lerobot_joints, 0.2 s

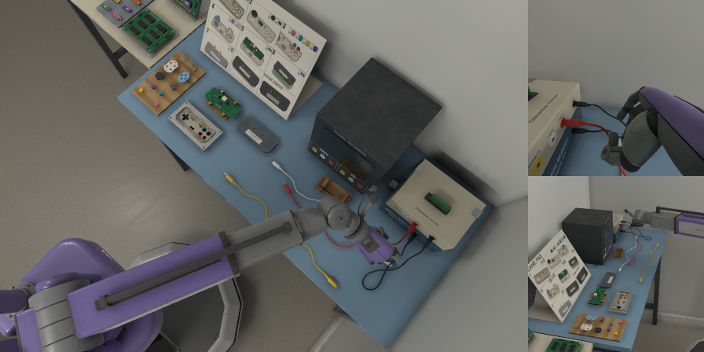R joints 28 84 136 128 55 -66, 660 -457 105, 48 -33 -81, -38 -91 15, 8, tips 17 28 104, 18 67 105, 6 36 87, -8 31 78, -18 32 70. Torso joints 607. Base. Camera 370 -277 1056, 22 21 -95, 64 -77 -2
{"j1.pos": 27.7, "j2.pos": 84.1, "j3.pos": 136.2, "j4.pos": 127.8, "j5.pos": 55.0, "j6.pos": -65.8, "grip.pos": 9, "thumb_x.pos": 17.4, "thumb_y.pos": 28.4, "thumb_z.pos": 104.1, "index_x.pos": 17.5, "index_y.pos": 67.4, "index_z.pos": 105.3, "middle_x.pos": 6.4, "middle_y.pos": 36.0, "middle_z.pos": 87.0, "ring_x.pos": -8.3, "ring_y.pos": 31.5, "ring_z.pos": 78.1, "little_x.pos": -18.0, "little_y.pos": 32.1, "little_z.pos": 70.2, "t1.pos": 606.9, "forward.pos": 0.0, "left.pos": 0.0, "turn_left.pos": 0.0}

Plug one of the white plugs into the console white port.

{"j1.pos": 27.1, "j2.pos": 84.1, "j3.pos": 147.4, "j4.pos": 130.3, "j5.pos": 61.7, "j6.pos": -59.4, "grip.pos": 9, "thumb_x.pos": 17.3, "thumb_y.pos": 28.2, "thumb_z.pos": 104.1, "index_x.pos": 17.0, "index_y.pos": 67.5, "index_z.pos": 105.2, "middle_x.pos": 6.3, "middle_y.pos": 36.0, "middle_z.pos": 87.1, "ring_x.pos": -8.3, "ring_y.pos": 31.4, "ring_z.pos": 77.9, "little_x.pos": -17.4, "little_y.pos": 32.3, "little_z.pos": 70.5, "t1.pos": 606.9, "forward.pos": 0.1, "left.pos": 0.0, "turn_left.pos": 0.0}
